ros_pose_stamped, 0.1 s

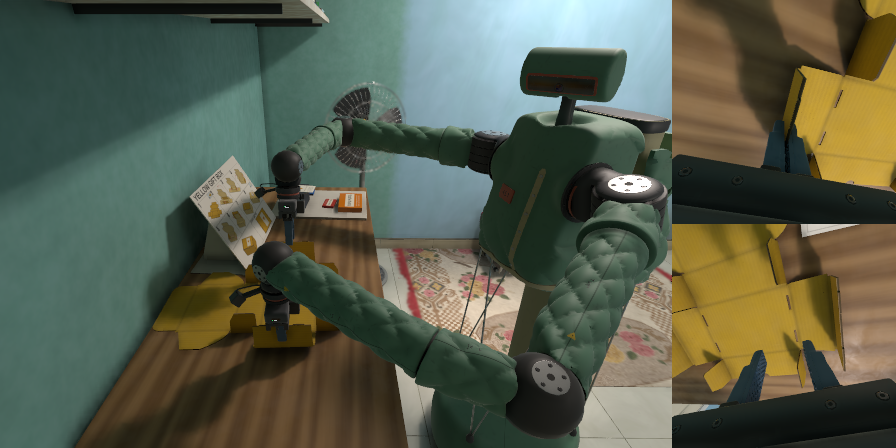R 776 -179 152, 5 18 -98, -26 -95 -18, 45. L 856 120 68, -4 -11 -99, -26 -96 11, 2. Base. Camera 939 814 689, -26 -86 -44, -96 29 0
right_pose: {position: {x: 0.7756, y: -0.1792, z: 0.1520}, orientation: {x: -0.987, y: 0.133, z: -0.011, w: 0.091}}
right_gripper: {position: 0.0451}
left_pose: {position: {x: 0.8558, y: 0.1195, z: 0.0683}, orientation: {x: 0.990, y: -0.130, z: -0.011, w: 0.057}}
left_gripper: {position: 0.0021}
base: {forward: 0.0000, left: 0.0000, turn_left: 0.000}

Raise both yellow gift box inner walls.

right_pose: {position: {x: 0.7711, y: -0.1642, z: 0.1517}, orientation: {x: -0.988, y: 0.139, z: -0.007, w: 0.068}}
right_gripper: {position: 0.0421}
left_pose: {position: {x: 0.8580, y: 0.1502, z: 0.0678}, orientation: {x: 0.989, y: -0.136, z: -0.011, w: 0.056}}
left_gripper: {position: 0.0001}
